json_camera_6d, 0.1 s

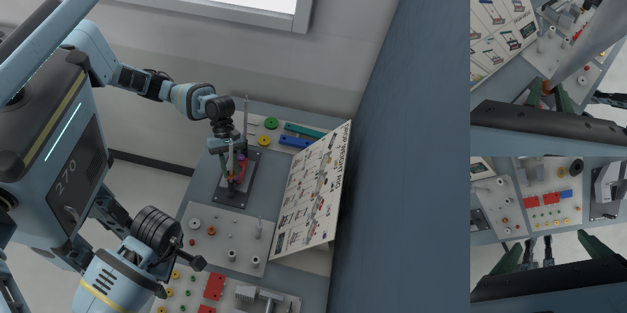R -147 256 886, -1 58 81, -22 79 -57, 110. L -13 51 1235, 16 96 23, -97 20 -15, 25. Base. Camera 1182, 1 -58 -81
{"right": {"position": [-0.147, 0.256, 0.886], "rotation": [0.976, 0.181, -0.122, -0.218, 0.794, -0.568], "gripper": 0.110}, "left": {"position": [-0.013, 0.051, 1.235], "rotation": [0.193, 0.202, -0.960, -0.968, 0.199, -0.153], "gripper": 0.025}, "base": [0.000, 0.000, 0.000]}

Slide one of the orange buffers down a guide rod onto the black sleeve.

{"right": {"position": [-0.147, 0.256, 0.886], "rotation": [0.976, 0.181, -0.122, -0.218, 0.794, -0.568], "gripper": 0.110}, "left": {"position": [-0.013, 0.067, 1.257], "rotation": [0.193, 0.204, -0.960, -0.968, 0.201, -0.152], "gripper": 0.015}, "base": [0.000, 0.000, 0.000]}
